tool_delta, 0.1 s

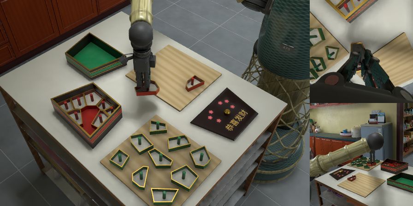R -46 904 930, 1 100 1, 13 -2 99, 11. Base. Camera 1049, 0 74 67, 100 0 0

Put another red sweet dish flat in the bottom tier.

R547472501501501466489 B500500500
